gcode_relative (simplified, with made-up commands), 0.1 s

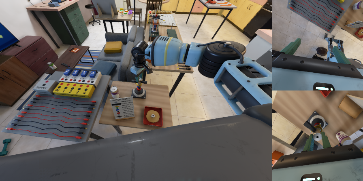R 582 -102 188, 0 0 -100, -64 77 0, 26. L 309 430 510, 0 0 -100, 0 -100 0, 110. Base. Head -9 55. Camera 171 -12 651, 57 -9 -82, -16 -99 0

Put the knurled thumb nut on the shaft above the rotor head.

T1 G91 G1 X-0.2 Y0.1 Z-0.4 A0.0 B-0.1 C-11.5 S14.1
